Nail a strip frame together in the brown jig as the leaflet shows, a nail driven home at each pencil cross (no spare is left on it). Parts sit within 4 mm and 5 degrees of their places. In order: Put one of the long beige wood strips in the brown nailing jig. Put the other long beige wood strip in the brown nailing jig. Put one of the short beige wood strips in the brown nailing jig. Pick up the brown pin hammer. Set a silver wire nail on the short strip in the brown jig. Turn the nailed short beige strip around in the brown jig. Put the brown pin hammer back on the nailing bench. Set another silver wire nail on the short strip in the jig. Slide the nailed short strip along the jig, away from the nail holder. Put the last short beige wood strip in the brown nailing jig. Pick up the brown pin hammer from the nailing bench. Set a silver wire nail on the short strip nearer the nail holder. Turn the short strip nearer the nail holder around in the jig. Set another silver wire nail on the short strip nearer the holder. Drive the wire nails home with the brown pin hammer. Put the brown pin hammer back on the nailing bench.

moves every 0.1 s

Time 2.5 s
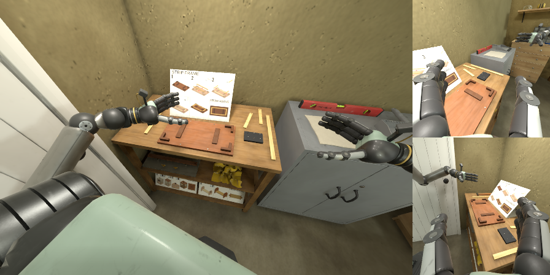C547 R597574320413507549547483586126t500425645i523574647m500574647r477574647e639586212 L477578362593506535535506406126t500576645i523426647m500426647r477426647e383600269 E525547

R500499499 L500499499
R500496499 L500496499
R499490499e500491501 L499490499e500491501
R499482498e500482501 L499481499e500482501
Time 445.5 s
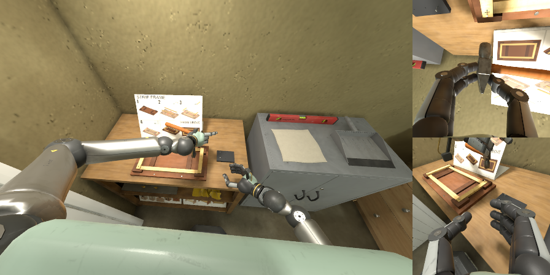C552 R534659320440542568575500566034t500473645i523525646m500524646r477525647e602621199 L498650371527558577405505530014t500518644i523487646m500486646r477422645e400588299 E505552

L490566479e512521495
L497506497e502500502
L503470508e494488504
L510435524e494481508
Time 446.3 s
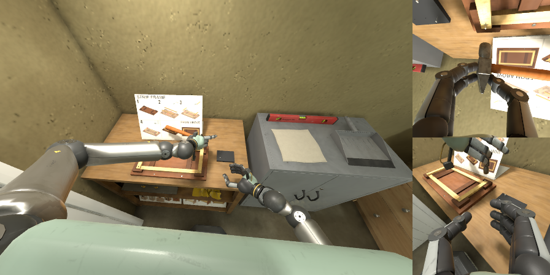C552 R534659320440542568575500566034t500473645i523525646m500524646r477525647e602621199 L498655370527558577405505530014t500518644i523487646m500486646r477422645e401589300 E505552

L494533489e507511497
L501483502e495492502
L508448519e493484507
L510429525e495482508
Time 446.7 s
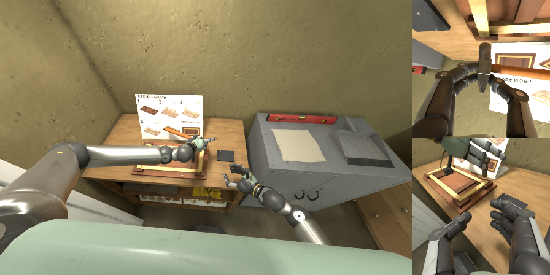C552 R534659320440542568575500566034t500473645i523525646m500524646r477525647e603621200 L498650371527558577405505530014t500518644i523487646m500487646r477422645e401587300 E505552

L502482503e499496501
L494547482e505513495
L489582472e513525493
L491553484
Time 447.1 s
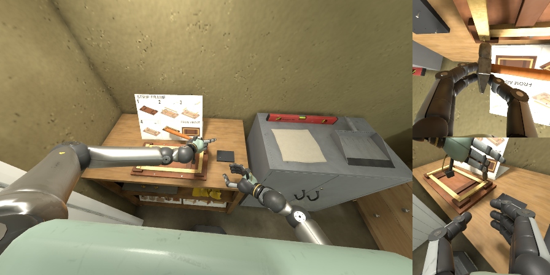C552 R534659320440542568575499566034t500473645i523525646m500524646r477525647e603621199 L497659369527557578405506529014t500518644i523487646m500487646r477422645e402590300 E505552

L499495499
L505459513
L511427526e495480509
L505461511e498488506
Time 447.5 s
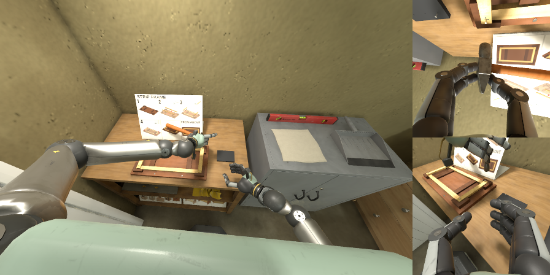C552 R534659320440543568575500566034t500473645i523525646m500524646r477525647e603621199 L499645373527558577405505530014t500518644i523487646m500486646r477422645e400586300 E505552

L495530487e503507498
L489577473e510522493
L489569478e513523493
L498508497e502503499
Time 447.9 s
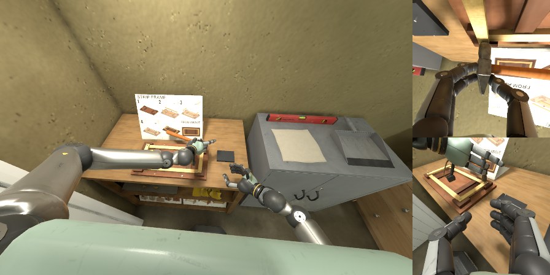C552 R534659320440542568575499566034t500473645i523525646m500524646r477525647e603621200 L497660369528555579405507529014t500518644i523487645m500487645r477422645e403591300 E505552

L503469508e494489504
L510435525e494482508
L508445518e496485506
L498509494e501502499
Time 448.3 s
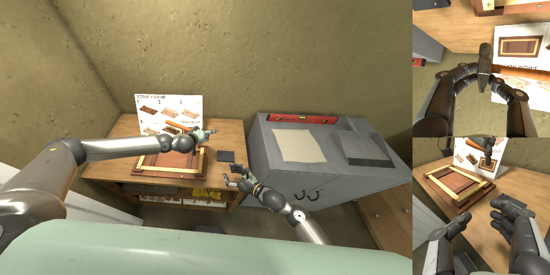C552 R534659320440542568575500566034t500473645i523525646m500524646r477525647e602621198 L499643373527558577405505530014t500518644i523487646m500486646r477422645e400585300 E505552

L491564476e508518494
L488580474e513526492
L495527492e506510498
L502479504e495491503
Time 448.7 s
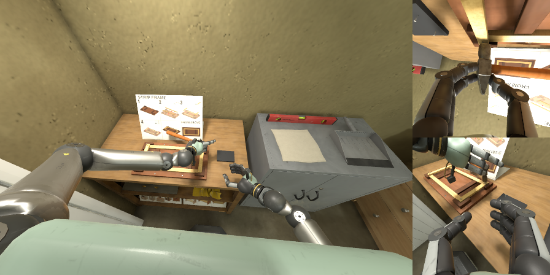C552 R534659321440542568575499566034t500473645i523525646m500524646r477525647e603621201 L497660369528556578405506530014t500518644i523487646m500487645r477422645e402591301 E505552

L509442521e494483507
L510429524e495482507
L504457509e498490504
L500484498501500500500
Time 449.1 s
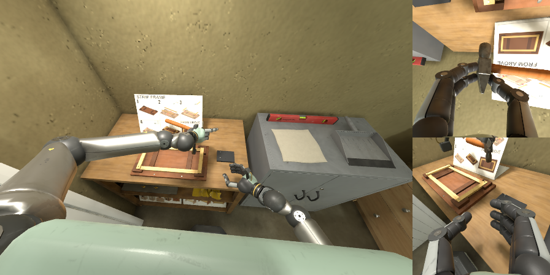C552 R534659320440542568575500566034t500473645i523525646m500524646r477525647e602621198 L499640373527558577405505530014t500518644i523487646m500486646r477422645e400585300 E505552

hold
hold
Le502505498
L501499500e501516491
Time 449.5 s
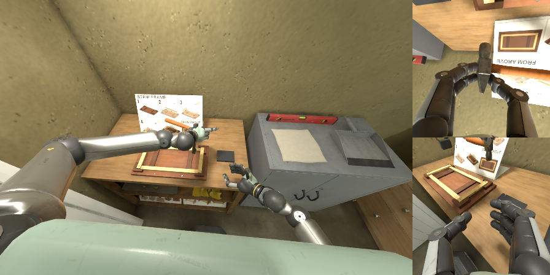C552 R534659320440542568575500566034t500473645i523525646m500524646r477525647e603621199 L499639374527557577405505530014t500518644i523487646m500487646r477422645e400585301 E505552

Le502524486
Le502525484
L500498498e504526482
Le506526482
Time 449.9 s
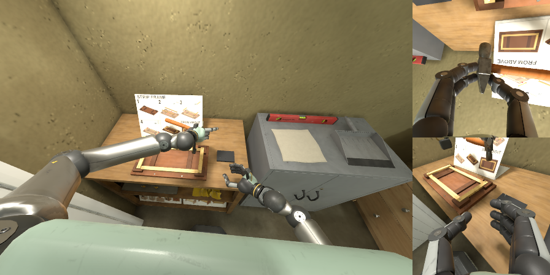C552 R534659320440542568575500566034t500473645i523525646m500524646r477525647e603621199 L499639374527558577405505530014t500518644i523487646m500487646r477422645e401596294 E505552

Le507526482
Le508526481
Le510525481
Le512525480
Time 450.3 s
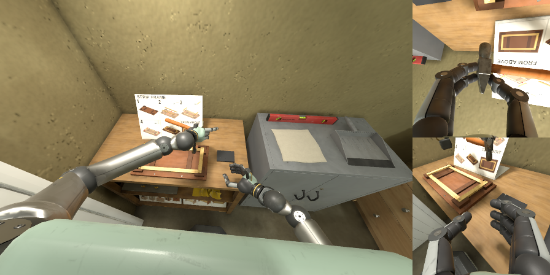C552 R534659320440542568575500566034t500473645i523525646m500524646r477525647e603621199 L499639374527558577405505530014t500518644i523487646m500487646r477422645e404607285 E505552

Le510518485
hold
hold
hold
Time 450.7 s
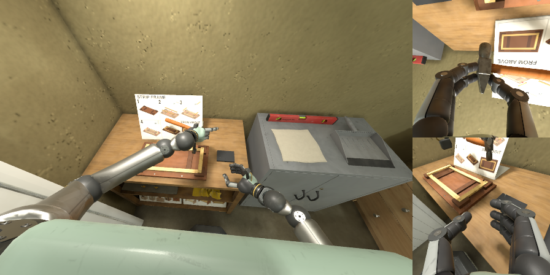C552 R534659320440542568575500566034t500473645i523525646m500524646r477525647e602621199 L499639374527558577405505530014t500518644i523487646m500487646r477422645e406612282 E505552

L499510495500499501500
L498522490499499502500
L496531487498499502500
L496533486498499502500
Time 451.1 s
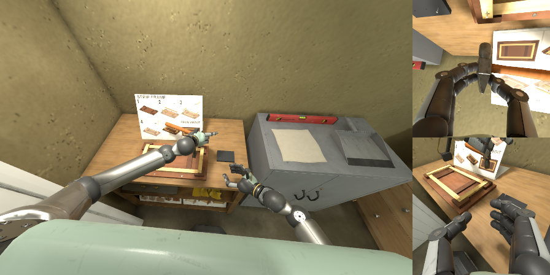C552 R534659320440542568575500566034t500473645i523525646m500524646r477525647e602621199 L499648371525559576404504529014t500518644i523487646m500487646r477422645e405612280 E505552

L497530488498499501500
L497522492499499501500
L498513495
L499508496
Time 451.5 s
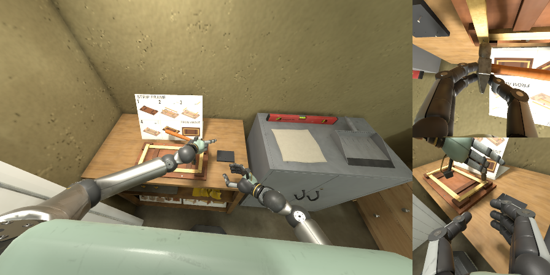C552 R534659320440542568575500566034t500473645i523525646m500524646r477525647e603621199 L498658368524561576404503527014t500518644i523487646m500487646r477422645e406613278 E505552

L499504497i500516494m500517493
L500501498
hold
hold
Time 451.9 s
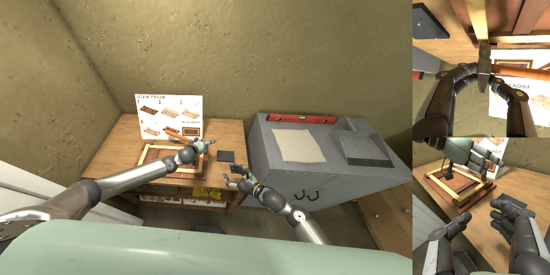C552 R534659320440542568575500566034t500473645i523525646m500524646r477525647e603621200 L498659368524561576404503527014t500518644i523487646m500487646r477422645e406613279 E505552

L500502499
L500503499
hold
hold
L500504498501500500500
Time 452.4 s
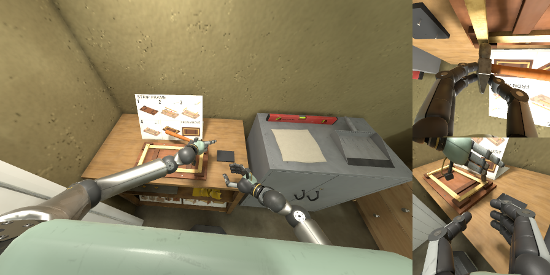C552 R534659320440542568575500566034t500473645i523525646m500524646r477525647e603621200 L498659368524561576404503527014t500518644i523487646m500487646r477422645e406613279 E505552

L499504498503500499500
L499504498505500498500
L499504498505500498500
L500504499505500498500
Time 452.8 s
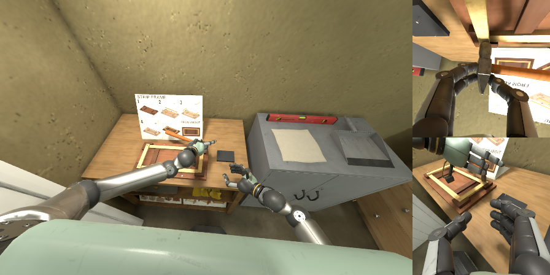C552 R534659320440542568575500566034t500473645i523525646m500524646r477525647e603621200 L497659368525555579404504528014t500518644i523487646m500487646r477422645e405613278 E505552

L500504499505500498500
L500504499505500498500
L499504499505500498500
L500504499505500499500
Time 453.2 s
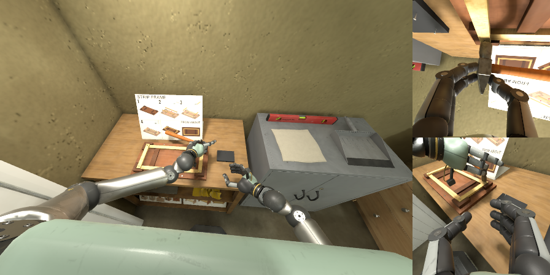C552 R534659320440542568575500566034t500473645i523525646m500524646r477525647e603621200 L497659368527548583404506528014t500518644i523487646m500487646r477422645e405614277 E505552

L500504500506500499500
L500504500506500498500
L499504500505500498500
hold
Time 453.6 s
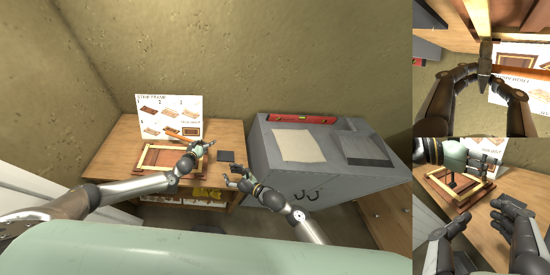C552 R534659320440542568575500566034t500473645i523525646m500524646r477525647e603621200 L497659368529541587404507528014t500518644i523487646m500487646r477422645e406615276 E505552

hold
L502491505499500501500
L504477510498500502500
L506461515498500501500
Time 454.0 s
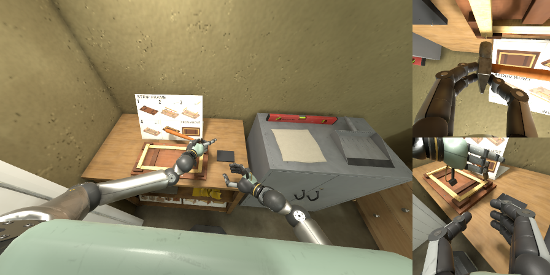C552 R534659320440542568575500566034t500473645i523525646m500524646r477525647e603621200 L498655369528543586404506528014t500518644i523487646m500487646r477422645e406614277 E505552

L506454514498501501500
L505458512498501501500
L503471508
L501483504499500501500
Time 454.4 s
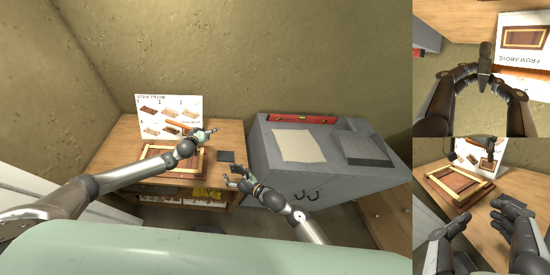C552 R534659320440542568575500566034t500473645i523525646m500524646r477525647e602621199 L500640375528546584404506529014t500518644i523487646m500487646r477422645e405610282 E505552

hold
L500498499
hold
L499509496
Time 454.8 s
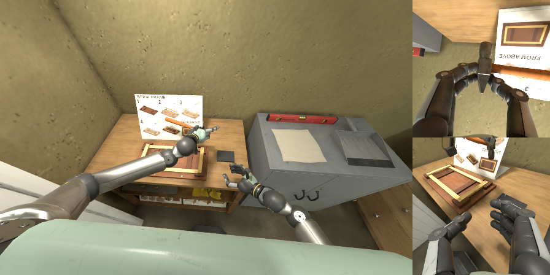C552 R534659320440542568575500566034t500473645i523525646m500524646r477525647e602621199 L500638375528547584404506529014t500518644i523487646m500487646r477422645e405610282 E505552

L492563480
L486600468
L495523489e500503495
L507435516i500517493m500516493e495483521
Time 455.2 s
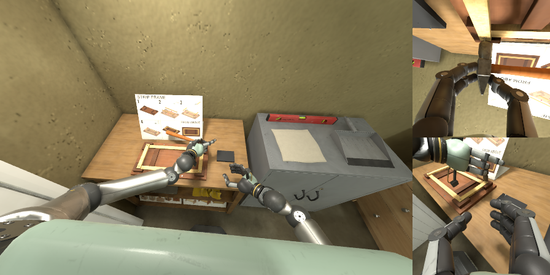C552 R534659320440542568575499566034t500473645i523525646m500524646r477525647e603621200 L498658369528546584404506529014t500518644i523486647m500487646r477422645e405614278 E505552

L504476510e499494509
L491569479e505515482
L494540483e501509489
L507436514e496485518
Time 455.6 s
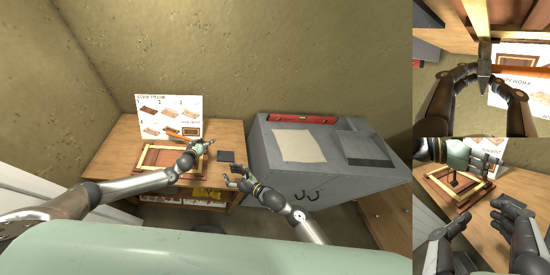C552 R534659320440542568575500566034t500473645i523525646m500524646r477525647e602621200 L497659369528546584404506529014t500518644i523486647m500487646r477422645e405614278 E505552

L506461513e498491512
L493553486e505511486
L492557480e503512484
L505447511e496489513
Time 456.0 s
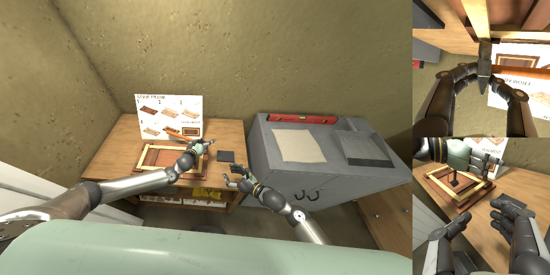C552 R534659320440542568575500566034t500473645i523525646m500524646r477525647e602621200 L497660369528545585404506529014t500518644i523486646m500486646r477422645e405614277 E505552

L507450513e496488516
L496531492
L492566478
L502473504
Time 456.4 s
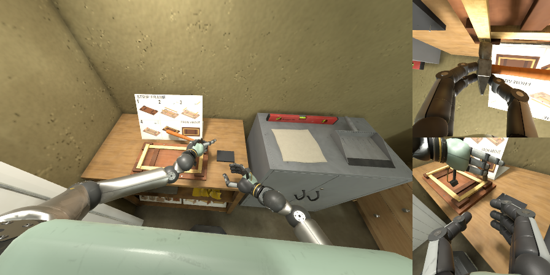C552 R534659320440542568575500566034t500473645i523525646m500524646r477525647e602621199 L498660369528545585404506529014t500518644i523486646m500487646r477422645e405614277 E505552

L507441514
L499510499
L491571477e505514483
L499495497e498497503
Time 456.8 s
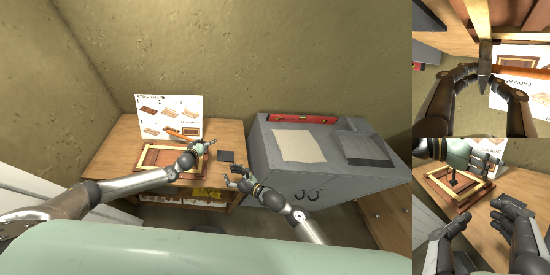C552 R534659320440542568575500566034t500473645i523525646m500524646r477525647e602621199 L498660369528545585404506529014t500518644i523486646m500487646r477422645e405614277 E505552

L507435516e495483520
L501490506e500498504
L491571478e506516481
L497519490e501505494
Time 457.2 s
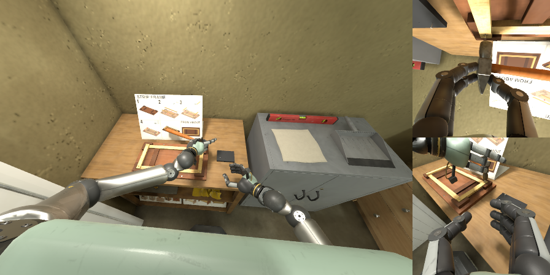C552 R534659320440542568575500566034t500473645i523525646m500524646r477525647e602621199 L498660369528545584404507529014t500518644i523486646m500486646r477422645e405614277 E505552

L508433515e495484519
L503475510e499494508
L491567480e506515482
L494539485e502509489
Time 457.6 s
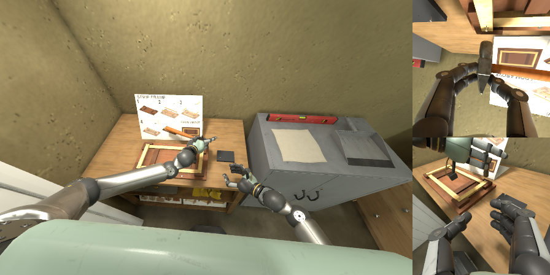C552 R534659320440542568575500566034t500473645i523525646m500524646r477525647e602621199 L498660369528547584404506529014t500518644i523487646m500486646r477422645e405613277 E505552

L507436515e496485518
L506460513e498490513
L493555484e505512486
L492554480
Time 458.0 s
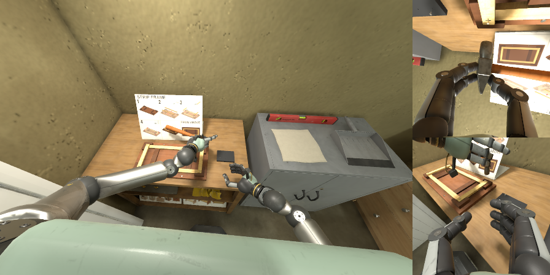C552 R534659320440542568575500566034t500473645i523525646m500524646r477525647e602621199 L498660370528547584404506529014t500518644i523487646m500486646r477422645e405613278 E505552

L505447511
L507449514
L496534491
L491565478
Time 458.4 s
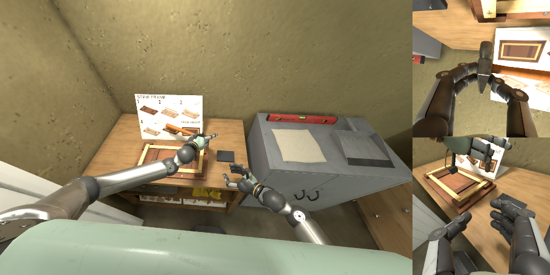C552 R534659320440542568575500566034t500473645i523525646m500524646r477525647e602621199 L498657370528547584404506529014t500518644i523487646m500486646r477422645e405613279 E505552

L502473504e497492508
L509423521e495480524
L508436521e498485519
L503482504
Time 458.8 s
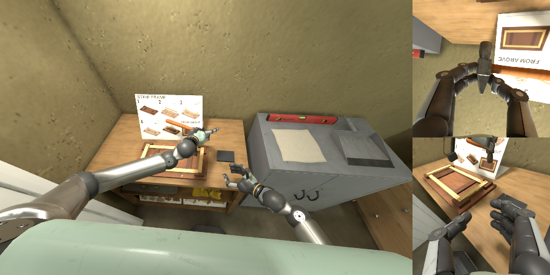C552 R534659320440542568575500566034t500473645i523525646m500524646r477525647e602621199 L500641375528547584404505529014t500518644i523486646m500486646r477422645e404609284 E505552

L500494499
hold
hold
hold
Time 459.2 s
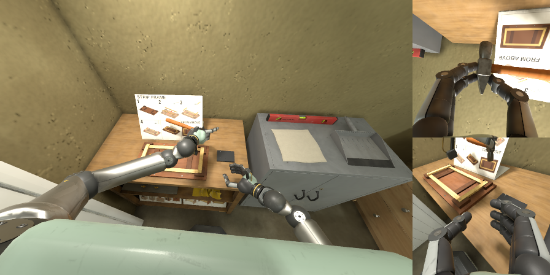C552 R534659320440542568575500566034t500473645i523525646m500524646r477525647e603621199 L500640375528547584404506529014t500518644i523486646m500486646r477422645e404608284 E505552

hold
L500498500
L500498500
hold
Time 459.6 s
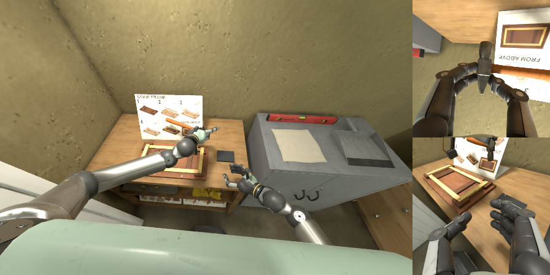C552 R534659320440542568575500566034t500473645i523525646m500524646r477525647e602621199 L500640375528547584404506529014t500518644i523486646m500486646r477422645e404608284 E505552

hold
hold
L501498500500497500500
L501497500500495500500
L502497500500494500500
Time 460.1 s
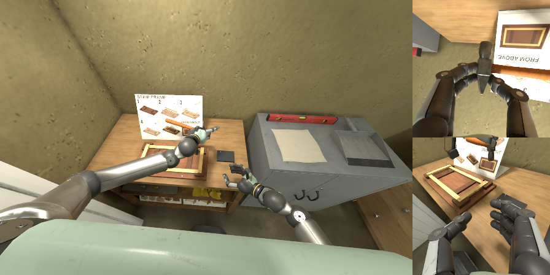C552 R534659320440542568575500566034t500473645i523525646m500524646r477525647e603621199 L501640375525547585403506525014t500518644i523486646m500486646r477422645e406609285 E505552

L501497500499495500500
L501498499499497501500
hold
L499499498
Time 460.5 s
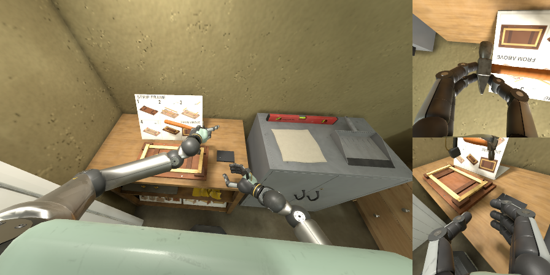C552 R534659320440542568575500566034t500473645i523525646m500524646r477525647e602621199 L501639376521548585402506520014t500518644i523486646m500486646r477422645e409610286 E505552

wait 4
L499498498
hold
hold
hold
L492563479
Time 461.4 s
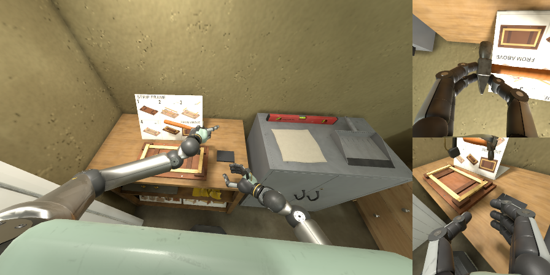C552 R534659320440542568575500566034t500473645i523525646m500524646r477525647e602621199 L501639376521548585402506520014t500518644i523486646m500486646r477422645e408610286 E505552

L486606466
L494527488
L507435516499500501500
L503485507
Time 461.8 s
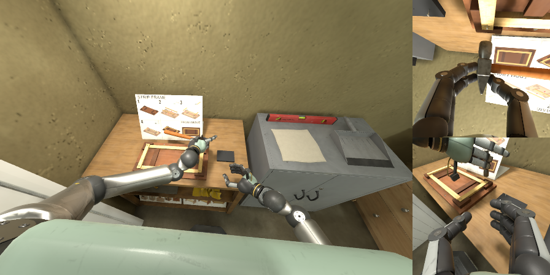C552 R534659320440542568575499566034t500473645i523525646m500524646r477525647e603621200 L499649373521547586402506520014t500518644i523486647m500486646r477422645e409612284 E505552

L492569479e505514485
L497520490e499502497
L507435514e495484518
L502485506e500496505
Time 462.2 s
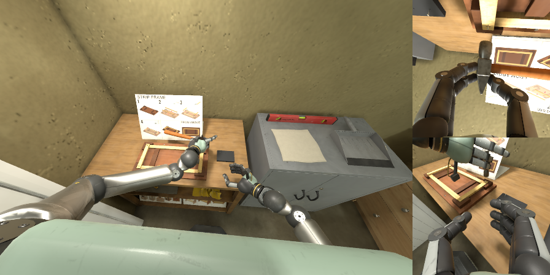C552 R534659320440542568575499566034t500473645i523525646m500524646r477525647e603621200 L500649373521547586402507520014t500518644i523486647m500486646r477422645e409611285 E505552

L491568479e505515483
L496522490e500504495
L507436514e495484517
L502486505e500497505
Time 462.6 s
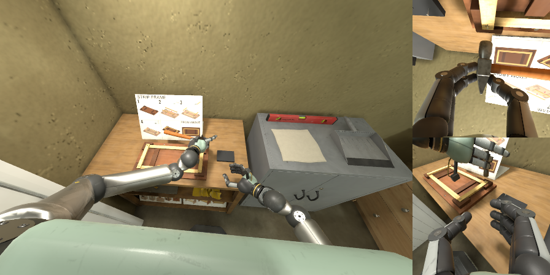C552 R534659320440542568575499566034t500473645i523525646m500524646r477525647e603621200 L499649373521547586402507520014t500518644i523486647m500486646r477422645e408611285 E505552

L491566479e506515483
L497519490e500504495
L508436514e496485517
L502486506e500497505
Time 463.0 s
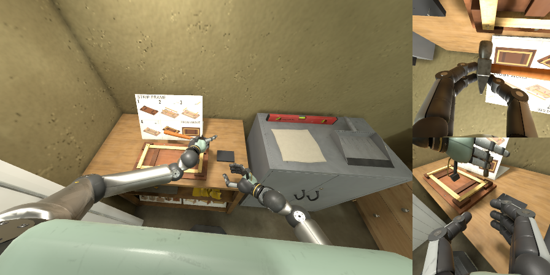C552 R534659320440542568575499566034t500473645i523525646m500524646r477525647e603621200 L500648373521547586402507520014t500517644i523486647m500486646r477422645e409611285 E505552

L490569479e505515483
L496521490e500504495
L508436514e496484517
L503485505e500496505
